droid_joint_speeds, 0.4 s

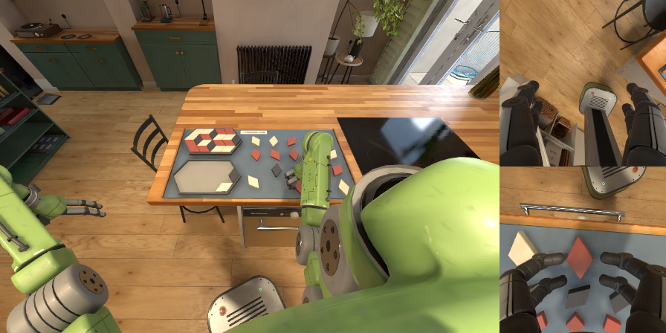R joints 34 -28 75 63 126 140 21, 387 -403 38, 0 0 -100, 33 94 0, 46, tips 19 -31 131, 18 31 130, -18 31 131, -18 -31 131. L joints 23 0 84 31 64 -153 148, 507 381 154, 0 0 -100, 29 -96 0, 126, tips 18 74 147, 18 -74 147, -18 -74 147, -18 74 147. Torso joints 805. Base. Head -25 53. Camera 100 -31 714, 55 -25 -80, -42 -91 0

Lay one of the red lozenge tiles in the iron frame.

[0.06, 0.00, -0.04, 0.02, 0.05, -0.05, -0.03, 0.63, 0.000, 0.000, 0.000, 0.000, 0.000, 0.000, 0.000, 0.000, 0.000, 0.000, 0.000, 0.000, 0.00, -0.01, 0.01, 0.00, 0.00, 0.00, 0.00, 0.00, 0.000, 0.000, 0.000, 0.000, 0.000, 0.000, 0.000, 0.000, 0.000, 0.000, 0.000, 0.000, 0.000, 0.000, 0.000, 0.000, 0.00, 0.00]
